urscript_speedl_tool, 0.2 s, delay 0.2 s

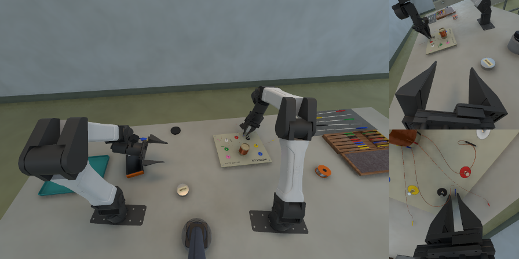R 281 621 543, -8 100 1, -78 -7 62, 15. L -128 516 351, 94 33 2, -13 42 -90, 75. Camera 645, 0 73 68, 100 0 0

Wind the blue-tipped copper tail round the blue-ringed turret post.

speedl(in_tool([0.000, 0.000, 0.000, 0.00, 0.00, 0.00]), a=5) # right
rq_move(255) # right
speedl(in_tool([0.000, 0.000, 0.000, 0.00, 0.00, 0.00]), a=5) # left
rq_move(0) # left
